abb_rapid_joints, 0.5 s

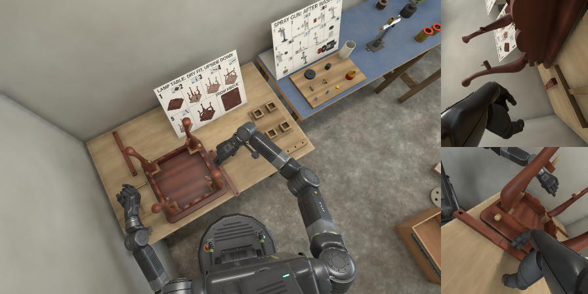R joints 59 11 -57 58 85 -81 -76, 501 0 49, 1 1 -100, -35 94 0, 63, tips 15 8 125, 23 86 126, 6 86 125, -10 40 66, -21 39 60. L joints -18 12 31 118 55 -21 -103, 412 476 133, 69 69 -24, -73 64 -24, 20, tips 15 -22 124, 15 -72 125, 7 -43 74, -10 -41 66, -21 -39 59. Torso joints 296. Base. Camera 199 80 1181, 31 -5 -95, -17 -99 0
T_ROB_R: MoveAbsJ [58.9,10.5,-56.8,58.4,84.8,-81.0,-76.0], vmax, fine, tool0;
T_ROB_R: g_MoveTo 63.1;
T_ROB_R: Set_thumb [14.8,7.8,124.6];
T_ROB_R: Set_index [23.4,86.1,125.7];
T_ROB_R: Set_middle [6.0,85.8,125.2];
T_ROB_R: Set_ring [-10.1,39.9,66.4];
T_ROB_R: Set_little [-21.3,39.4,59.9];
T_ROB_L: MoveAbsJ [-18.1,12.0,30.8,118.0,54.6,-21.1,-102.9], vmax, fine, tool0;
T_ROB_L: g_MoveTo 19.8;
T_ROB_L: Set_thumb [15.0,-22.5,124.3];
T_ROB_L: Set_index [14.7,-71.5,125.2];
T_ROB_L: Set_middle [6.7,-43.0,73.6];
T_ROB_L: Set_ring [-10.1,-40.7,65.9];
T_ROB_L: Set_little [-21.2,-39.4,59.2];
Set_torso [296.0];
Set_base [0.0,0.0,0.0];

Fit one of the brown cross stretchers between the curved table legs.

T_ROB_R: MoveAbsJ [56.1,11.7,-57.5,63.7,83.6,-79.6,-72.9], vmax, fine, tool0;
T_ROB_R: g_MoveTo 68.3;
T_ROB_R: Set_thumb [14.8,4.7,124.5];
T_ROB_R: Set_index [23.4,88.8,125.6];
T_ROB_R: Set_middle [5.9,88.2,125.2];
T_ROB_R: Set_ring [-10.1,39.9,65.9];
T_ROB_R: Set_little [-20.7,39.3,59.9];
T_ROB_L: g_MoveTo 20.0;
T_ROB_L: Set_thumb [14.9,-22.2,124.1];
T_ROB_L: Set_index [14.7,-70.6,125.0];
T_ROB_L: Set_middle [6.6,-43.4,73.1];
T_ROB_L: Set_ring [-10.2,-40.7,66.1];
T_ROB_L: Set_little [-21.5,-39.4,58.5];
